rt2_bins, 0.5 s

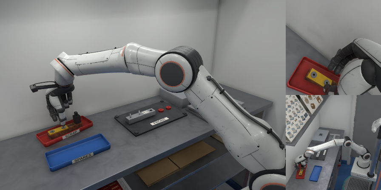R 729 445 77, -1 1 -100, 97 23 0, 39, tips 21 36 176, 34 97 178, 9 97 177, -14 57 93, -31 55 84. Base. Camera -151 450 531, 83 -38 -40, -43 -90 -3

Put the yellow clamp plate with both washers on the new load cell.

0 125 139 108 128 128 126 179 128 128 128 128 128 128 128 128 128 128 128 128 128 128 128 128 128 128
